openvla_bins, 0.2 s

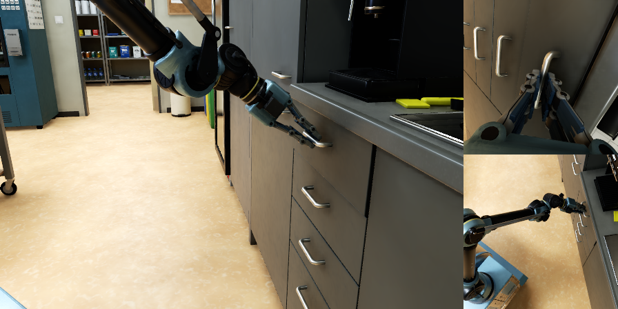R 178 -43 880, 77 56 31, 62 -77 -15, 11. Camera 318, -1 -95 -32

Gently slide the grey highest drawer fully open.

115 128 127 128 127 129 0
